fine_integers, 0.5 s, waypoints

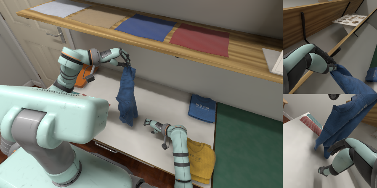R 427 -107 888, 13 39 -91, 29 86 41, 48, tips 13 9 104, 18 69 106, 3 69 105. L 441 29 1292, 50 -50 -70, -50 50 -71, 0, tips 12 -32 105, 18 -42 105, 3 -41 105. Base. Camera 7 -189 1641, 64 22 -74, 38 -92 5
42655,-10685,88839,4868,29698,6437,4776,1269,904,10435,1756,6937,10554,349,6941,10524,44095,2926,129161,-10185,24544,-10230,0,1249,-3233,10475,1802,-4200,10542,349,-4063,10523,0,0,0

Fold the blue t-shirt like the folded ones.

42741,-9862,88172,4654,29665,6523,4822,1277,914,10432,1753,6958,10555,353,6962,10528,44078,2934,129180,-10173,24544,-10229,0,1863,-7212,7922,1441,-1536,8852,463,-2745,9722,-1,-11,-2
